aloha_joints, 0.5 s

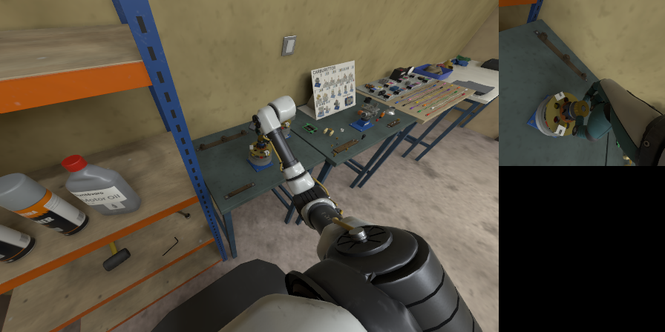R joints 32 29 100 22 -92 0, 546 -410 148, 0 -15 -99, 100 0 0, 16, tips 16 25 107, 17 68 108, 6 45 63, -10 43 56, -22 42 51. Torso joints 360. Base. Head -31 46. Camera 75 -47 611, 57 -36 -73, -52 -85 1
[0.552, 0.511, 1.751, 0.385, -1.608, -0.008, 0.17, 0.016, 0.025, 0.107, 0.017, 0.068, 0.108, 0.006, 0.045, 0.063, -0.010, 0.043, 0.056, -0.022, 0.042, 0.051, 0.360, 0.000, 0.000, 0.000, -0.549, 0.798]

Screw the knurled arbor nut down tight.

[0.642, 0.277, 1.612, -0.234, -1.779, 0.799, 0.02, 0.018, 0.035, 0.103, 0.020, 0.056, 0.103, 0.006, 0.045, 0.063, -0.010, 0.042, 0.056, -0.022, 0.042, 0.051, 0.360, 0.000, 0.000, 0.000, -0.548, 0.798]
